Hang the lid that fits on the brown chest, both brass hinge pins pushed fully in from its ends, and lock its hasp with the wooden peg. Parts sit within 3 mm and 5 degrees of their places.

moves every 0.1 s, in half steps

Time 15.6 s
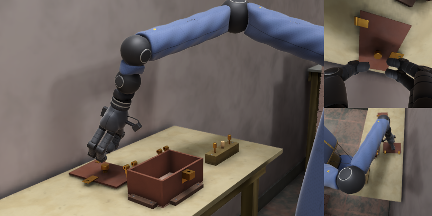C516 R450626559466593514461500408038t500469659i515529660m485529660e563522610

R501496496
hold
hold
hold
R500518500
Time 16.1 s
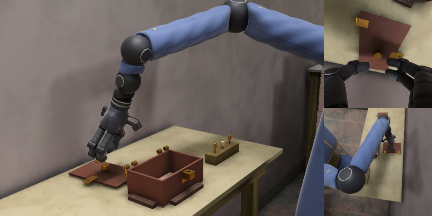C516 R451626559466593514461500408038t500469659i515529660m485529660e563522610

R502536502
R502542502
R502538502
R500532498
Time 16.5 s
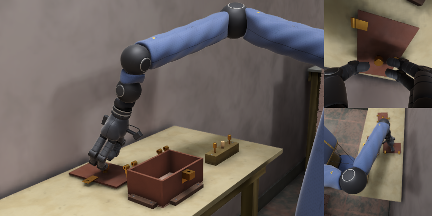C516 R451635560466593514461500408038t500469659i515529660m485529660e562528612

R500524498
R501514496
hold
hold
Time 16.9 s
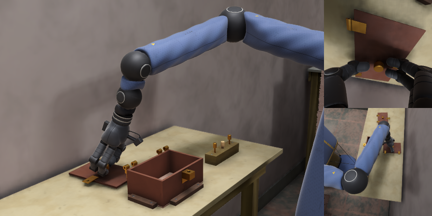C516 R451638560466593514461500408038t500469659i515529660m485529660e561530612

hold
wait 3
R498498500t500505500i500495500m500495500
R498500500
Ri500495500m500495500
